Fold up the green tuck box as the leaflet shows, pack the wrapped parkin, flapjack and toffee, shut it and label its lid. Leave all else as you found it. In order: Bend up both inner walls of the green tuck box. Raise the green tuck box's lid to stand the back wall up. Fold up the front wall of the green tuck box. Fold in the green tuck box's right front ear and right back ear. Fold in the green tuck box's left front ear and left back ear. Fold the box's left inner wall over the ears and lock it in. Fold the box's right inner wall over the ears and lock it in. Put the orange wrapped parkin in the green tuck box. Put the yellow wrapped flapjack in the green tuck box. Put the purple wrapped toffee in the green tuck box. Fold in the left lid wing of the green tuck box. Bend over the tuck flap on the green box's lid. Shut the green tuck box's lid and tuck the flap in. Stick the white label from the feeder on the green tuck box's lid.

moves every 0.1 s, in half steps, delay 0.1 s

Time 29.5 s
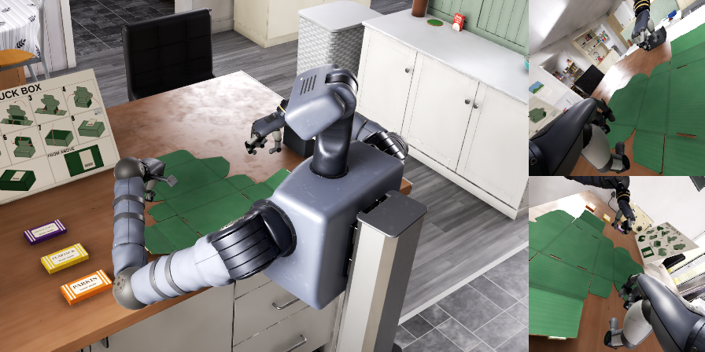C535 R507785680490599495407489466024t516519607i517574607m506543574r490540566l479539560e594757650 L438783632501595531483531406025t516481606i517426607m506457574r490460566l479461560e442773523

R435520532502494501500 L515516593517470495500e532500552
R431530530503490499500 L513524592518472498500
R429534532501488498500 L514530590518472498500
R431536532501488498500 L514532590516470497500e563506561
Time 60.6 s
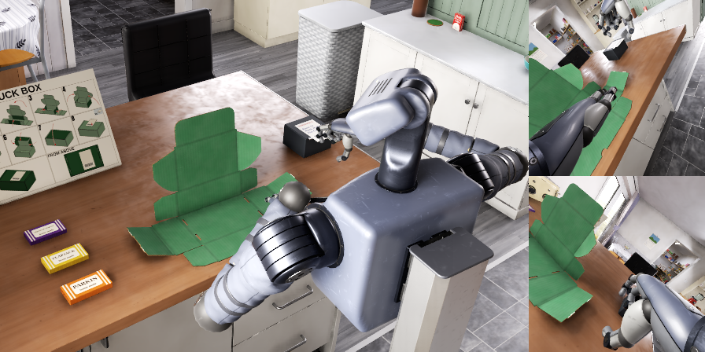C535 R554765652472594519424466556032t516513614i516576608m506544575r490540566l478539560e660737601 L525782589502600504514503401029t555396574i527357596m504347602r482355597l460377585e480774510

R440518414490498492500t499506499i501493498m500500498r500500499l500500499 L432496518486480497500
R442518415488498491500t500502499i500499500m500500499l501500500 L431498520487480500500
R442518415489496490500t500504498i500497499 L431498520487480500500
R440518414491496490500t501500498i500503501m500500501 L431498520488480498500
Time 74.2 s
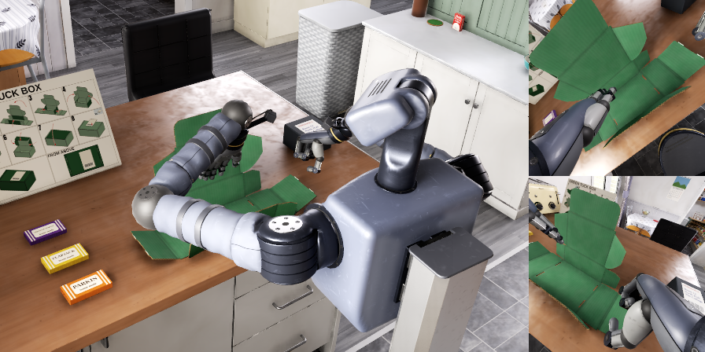C535 R536767635474593474430500571009t516519606i521542563m506544574r490540566l479539559e638750606 L492756595523591464549458424029t555396574i527357596m504347602r482355597l460377585e451722527

Lt524521509i498503504m500503503r500501501
Lt530554526i496508508m500510506r502504503l502499500
Lt509586538i495512509m500516506r504509506l505499499
Lt465602532i496510506m500515502r504509504l507498499
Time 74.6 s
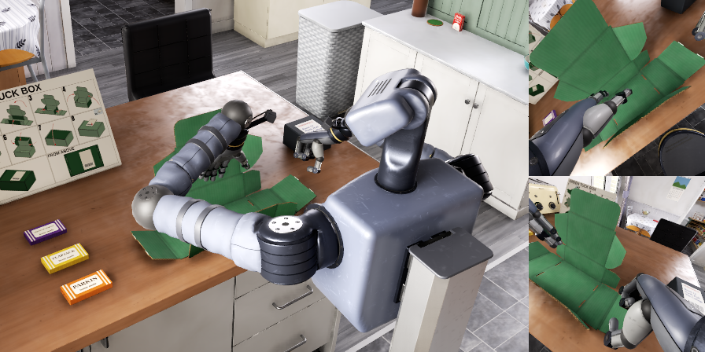C535 R536767635474593474430500571009t516519606i521542563m506544574r490540566l479539559e638750606 L492756595523591464549458424068t584444599i523365604m504357608r484360601l462376584e451723527

Lt434590510m500512500r503509503l507499499
Lt443553496
Lt470528488
Lt489511492
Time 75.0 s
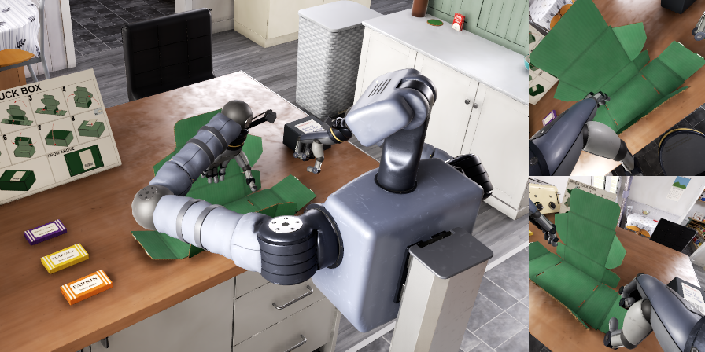C535 R536767635474593474430500571009t516519606i521542563m506544574r490540566l479539559e638750606 L492756595523591464549458424096t519532611i521370607m504369608r487369604l468375583e451723527

Lt498505495
Ri500500501 Lt498501497
Rt500494507i500500518m500502507r500500503 Lt499500499
Rt501479514i501525548m499515527r499502517l501498507
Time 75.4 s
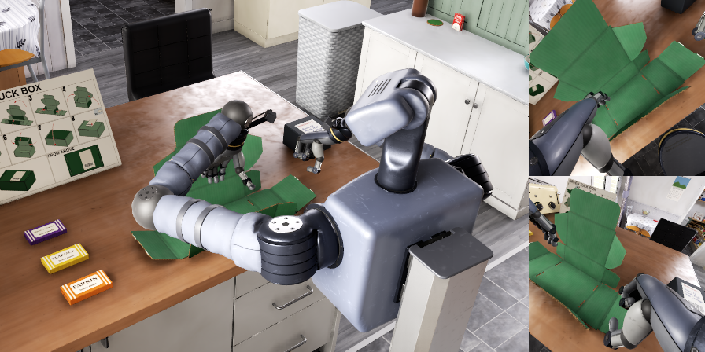C535 R536767635474593474430500571009t516518608i520541568m506544576r490540566l479539559e638750606 L492756595523591464549458424096t516536606i521370607m504369608r487369604l469375583e451723527

Rt500463511i502563550m498554540r497532545l498510534
Rt497454495i502582525m498576527r497573542l493548544
Rt497464487i499561499m499571505r499582520l489583518
Rt497481488i499531489l492575491
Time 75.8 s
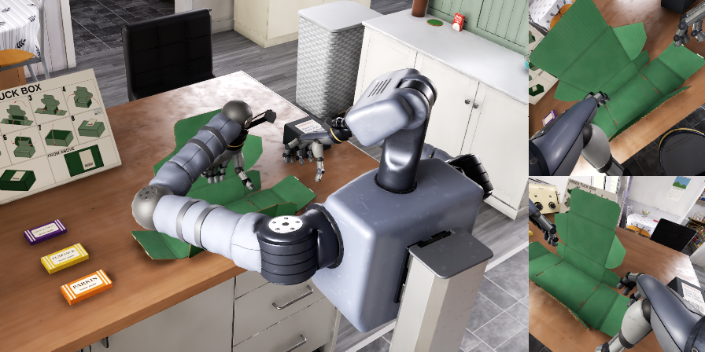C535 R536767635474593474430500571096t515470613i522617614m504616614r487603616l472583606e638750606 L492756595523591464549458424096t515536606i521370607m504369608r487369604l469375583e451723527

Rt501494494i499512493l496539481
Rt501499497r500511494l501510491
R501502504499500502500t501500499l501504495 L497502501501500498500t500495505i500506505m500506505r500506505l502504506
R500504517497500503500 L496508505502500494500t500488510i500512510m500512510r500512510l503510511
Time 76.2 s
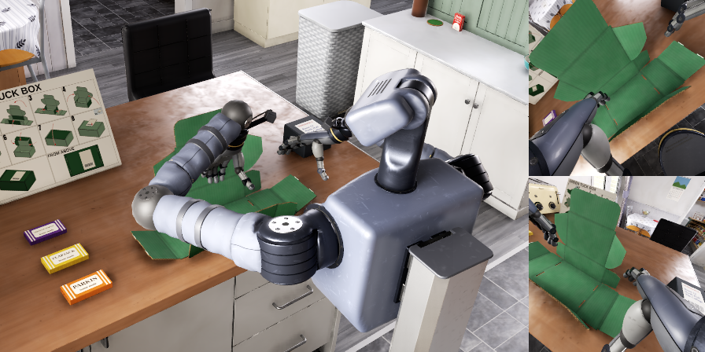C535 R536767635473593474430500571096t515464606i521629607m504630608r488630605l470623586e638750606 L492756595523591465549458424096t515536607i521371608m504370609r487370605l470376584e451723527

R502506530496498505500 L493514508501500492500m500512510
R502508537496498505500 L492516510501498492500t500491507i500511509m500512509r500511509l501509509
R501508539494498504500 L492516510502498490500t500494504i500512508m500513508r500512508l500511509
R501508539494498504500 L493516508502498490500i500512507m500511506r500512507l500510508
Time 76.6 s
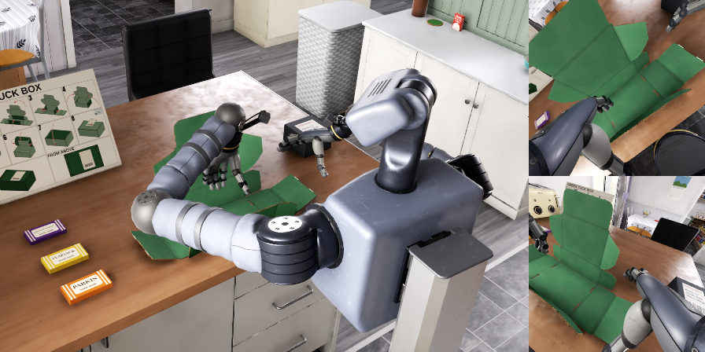C535 R536768642471591470429500570096t515464606i521629607m504630608r488631604l470624585e637750607 L491760597529589466547455424096t515523617i521385620m504386622r487385617l472388597e451725526

R500506536496498505500 L493516508502498490500t500496502m500506503r500506503l500504503
R500508534496500505500 L493516508502500490500t500496502m500503501r500504502l500503502
R502508537496500505500 L492516510501500492500t500493504
R502508537496498505500 L492516510501498492500t500497500i500503501m500503500
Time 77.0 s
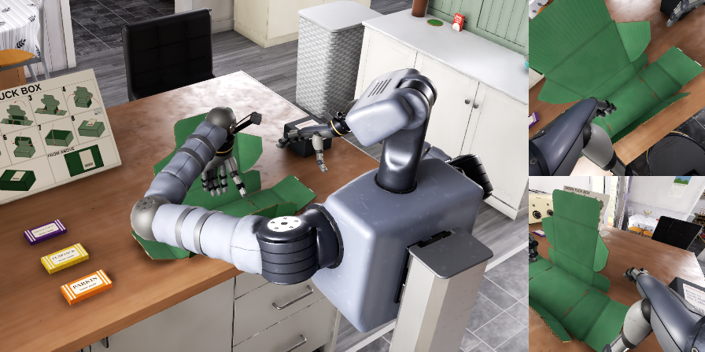C535 R536770650468589466428500569096t515464606i521629607m504630608r488631604l470624585e634750608 L489763599536587466544453424096t515517621i521394624m504393625r487393621l472395602e451728524

R500510534496498505500 L495518509501498492500t500502498i500499500m500501500
R495518526494500506500 L495528507501498492500t500496502i500499500m500499500
R489526517490500509500 L496540505t500485505i500505502m500502501
R484536509490500511500 L497552501501500498500t500472506i500513503m500507501
